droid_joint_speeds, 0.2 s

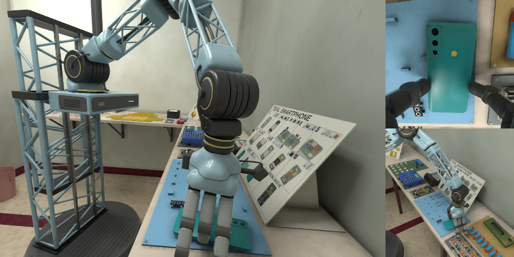R joints 8 58 -32 89 37 51 29, 692 -342 28, -7 6 -100, 10 -99 -7, 61, tips 0 -44 168, 30 123 159, 0 41 170, -30 125 157. Torso joints 531. Camera 740 -684 314, -25 94 -22, 96 27 6

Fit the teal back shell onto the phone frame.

[0.00, 0.00, 0.00, 0.00, 0.00, 0.00, 0.00, 0.60, 0.000, 0.007, -0.010, 0.000, 0.000, 0.000, 0.000, -0.004, -0.012, 0.000, 0.000, 0.000, 0.000]
